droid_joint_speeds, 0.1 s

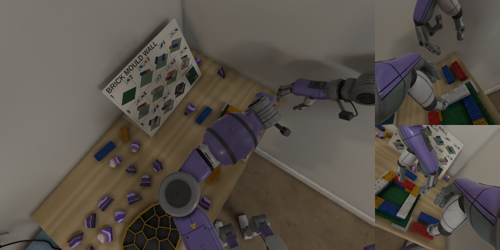R joints 130 58 -95 100 93 -53 6, 572 -189 189, 5 4 -100, 80 60 6, 48, tips 15 15 124, 24 78 125, 7 79 125, -10 40 66. L joints 119 19 -86 88 74 -59 27, 572 -80 157, 2 -2 -100, -70 72 -3, 47, tips 15 -16 124, 24 -77 125, 7 -78 125, -10 -41 63. Torso joints 408. Base. Camera 372 238 769, 35 -7 -94, -26 -97 -2

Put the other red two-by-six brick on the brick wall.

[-0.50, -0.26, -0.13, -0.53, 0.03, 0.33, -0.48, 0.49, 0.000, 0.000, 0.000, 0.000, 0.000, 0.000, 0.000, 0.000, 0.000, 0.000, 0.000, 0.000, 0.30, 0.61, 0.18, 0.56, 0.08, -0.27, 0.37, 0.51, 0.000, 0.000, 0.000, 0.000, 0.000, 0.000, 0.000, 0.000, 0.000, 0.002, 0.005, 0.011, 0.001, 0.000, 0.000, 0.00]
